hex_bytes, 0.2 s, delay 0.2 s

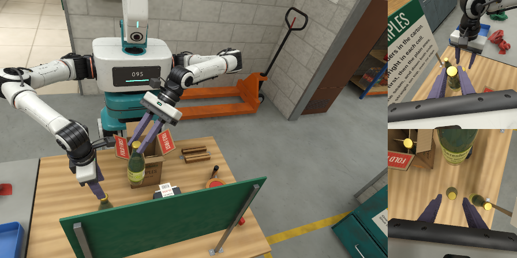R -200 740 453, 16 99 6, 32 0 -95, 59. L -87 570 506, -44 70 -56, -79 0 62, 30. Base. Camera 1793, 11 67 73, 99 -17 0

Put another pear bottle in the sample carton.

80080080080080080089673FA186D56CA7F9940FFF800800800
